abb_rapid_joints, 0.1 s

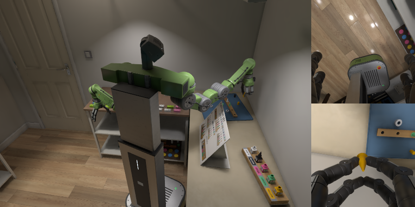R joints 27 59 27 33 121 144 61, 643 -496 292, 11 -10 -99, 83 56 4, 6, tips 18 -12 145, 18 11 146, -18 6 143, -18 -4 143. L joints 91 -36 88 64 67 -156 139, 78 544 121, 0 0 -100, 96 -30 0, 126, tips 18 74 147, 18 -74 147, -18 -74 147, -18 74 147. Torso joints 677. Base. Camera -809 -566 1061, 72 45 -54, 50 -86 -5
T_ROB_R: MoveAbsJ [27.1,59.2,27.3,33.1,120.6,144.0,60.8], vmax, fine, tool0;
T_ROB_R: g_MoveTo 6.3;
T_ROB_R: Set_thumb [18.3,-11.6,145.4];
T_ROB_R: Set_index [18.4,10.6,146.0];
T_ROB_R: Set_middle [-18.4,5.8,143.4];
T_ROB_R: Set_ring [-18.4,-4.4,143.2];
T_ROB_L: MoveAbsJ [90.9,-36.1,87.9,64.1,67.1,-155.8,138.8], vmax, fine, tool0;
T_ROB_L: g_MoveTo 126.1;
T_ROB_L: Set_thumb [18.4,74.0,146.6];
T_ROB_L: Set_index [18.4,-74.1,146.5];
T_ROB_L: Set_middle [-18.4,-74.1,146.5];
T_ROB_L: Set_ring [-18.4,74.1,146.5];
Set_torso [677.0];
Set_base [0.0,0.0,0.0];

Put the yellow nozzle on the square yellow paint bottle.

T_ROB_R: MoveAbsJ [32.0,50.7,45.1,27.8,111.8,155.3,46.7], vmax, fine, tool0;
T_ROB_R: g_MoveTo 0.0;
T_ROB_R: Set_thumb [18.3,6.0,136.4];
T_ROB_R: Set_index [18.4,-17.4,130.7];
T_ROB_R: Set_middle [-18.4,-14.1,132.0];
T_ROB_R: Set_ring [-18.4,16.6,130.8];
T_ROB_L: MoveAbsJ [90.9,-36.1,87.9,64.0,67.1,-155.9,138.8], vmax, fine, tool0;
Set_base [-0.1,0.0,0.0];
